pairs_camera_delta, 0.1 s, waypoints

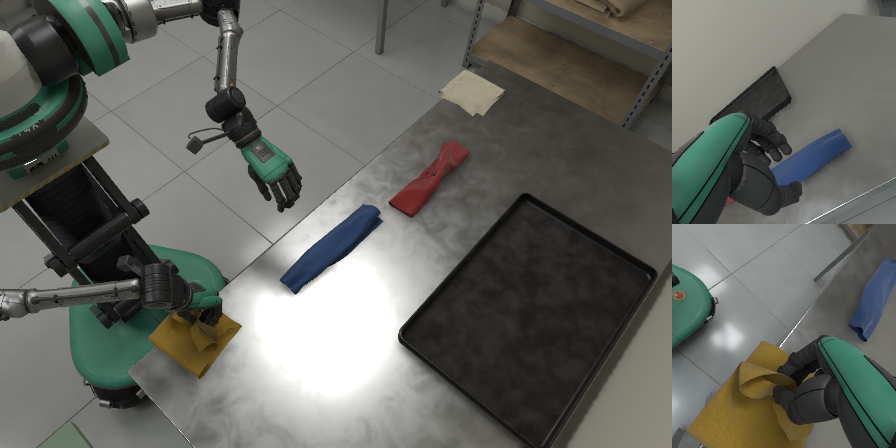R -300 200 1088, -18 76 62, 54 -46 71, 0, tips 17 46 121, 23 58 126, 4 55 125, -13 51 122, -28 53 110. L -131 -50 1103, 12 67 73, -72 -45 53, 33, tips 15 -23 124, 21 -71 125, 4 -71 125, -13 -71 122, -28 -73 110. Base. Camera 1042, 0 -57 -82

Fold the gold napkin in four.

R: position x=+0 y=-1 z=+1 rotation rx=+0.6 ry=+0.0 rz=-0.1 thumb thumb_x=+1 thumb_y=+17 thumb_z=-9 index index_x=-3 index_y=-18 index_z=-7 middle middle_x=+1 middle_y=-5 middle_z=-3 little little_x=+0 little_y=+1 little_z=+0 | L: position x=+0 y=+1 z=+0 rotation rx=+0.2 ry=-0.2 rz=+0.1 thumb thumb_x=+0 thumb_y=+0 thumb_z=+0 index index_x=+0 index_y=+0 index_z=+0 middle middle_x=+0 middle_y=+0 middle_z=+0 ring ring_x=+0 ring_y=+0 ring_z=+0 little little_x=+0 little_y=+0 little_z=+0 | base forward=+0 left=+0 turn_left=+0.0
